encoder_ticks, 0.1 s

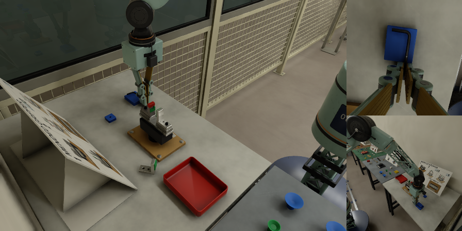R joints 43 53 86 0 41 -133, 684 -602 27, 0 0 -100, -100 -1 0, 4. Torso joints 157. Camera 1172 64 635, -53 -55 -64, -73 68 3
2534,2651,3026,2050,2514,531,4,157

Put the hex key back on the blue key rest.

2533,2650,3028,2049,2512,532,18,157
